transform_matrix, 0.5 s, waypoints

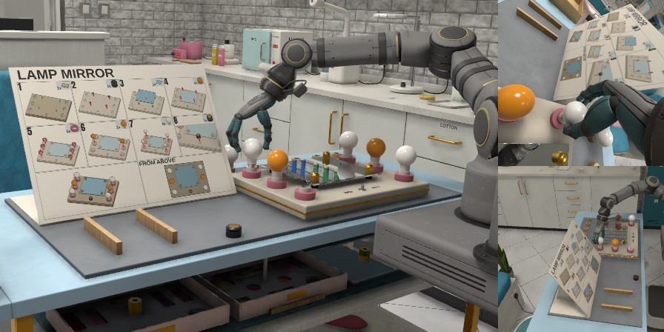R 542 195 950, -3 -7 -100, 45 89 -8, 48, tips 13 9 105, 20 69 106, 5 70 105. Base. Camera -549 951 1234, 80 -55 -24, -56 -83 4
matrix: -0.893 0.449 -0.026 0.542 0.450 0.890 -0.075 0.195 -0.010 -0.078 -0.997 0.950; gripper: 0.048; thumb: 0.013 0.009 0.105; index: 0.020 0.069 0.106; middle: 0.005 0.070 0.105
base: 0.000 0.000 0.000

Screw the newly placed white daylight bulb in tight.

matrix: -0.742 -0.650 0.161 0.541 -0.670 0.723 -0.167 0.195 -0.008 -0.232 -0.973 0.949; middle: 0.006 0.070 0.105
